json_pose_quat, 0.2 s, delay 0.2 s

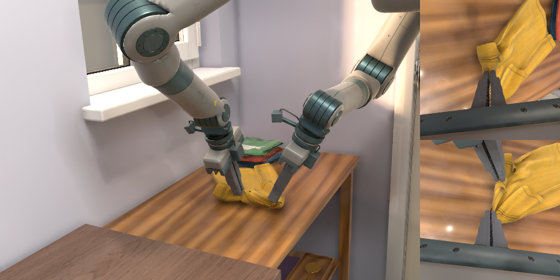R 318 184 826, 46 9 -88, 30 -95 6, 2. L 424 207 823, 13 -43 -89, 27 -85 45, 4. Base. Camera -388 1034 1285, 71 -65 -27, -68 -73 -5
{"right": {"position": [0.318, 0.184, 0.826], "rotation": [0.008, -0.957, -0.156, -0.244], "gripper": 0.002}, "left": {"position": [0.424, 0.207, 0.823], "rotation": [0.228, 0.962, 0.148, 0.034], "gripper": 0.004}, "base": [0.000, 0.000, 0.000]}

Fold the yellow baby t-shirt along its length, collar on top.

{"right": {"position": [0.309, 0.206, 0.823], "rotation": [0.050, -0.959, -0.145, -0.237], "gripper": 0.000}, "left": {"position": [0.413, 0.230, 0.820], "rotation": [0.243, 0.958, 0.146, 0.038], "gripper": 0.002}}
